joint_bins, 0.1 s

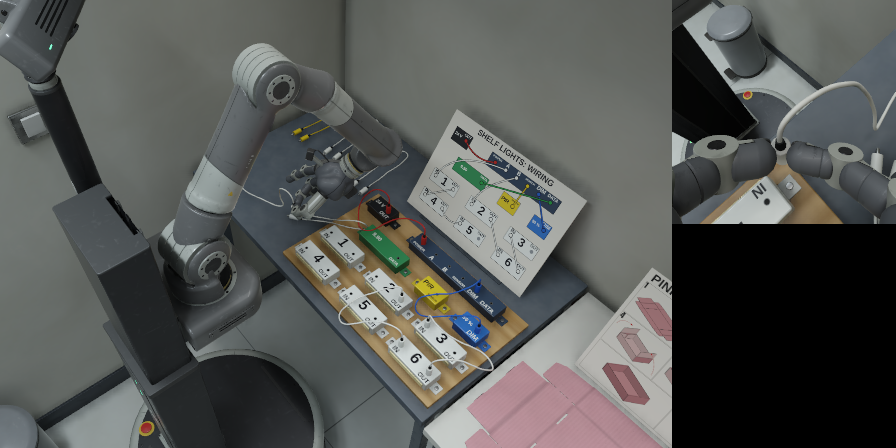R joints -5 29 -10 115 -6 100 -92, 369 83 980, -63 40 -67, 66 72 -21, 6, tips 0 -17 158, 30 96 176, 0 12 161, -30 96 176. Torso joints 753. Base. Camera -218 -824 2187, 40 51 -76, 78 -62 0

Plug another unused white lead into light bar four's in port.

131 135 125 126 128 126 114 0 128 128 128 128 128 128 128 128 128 128 128 128 127 128 128 128
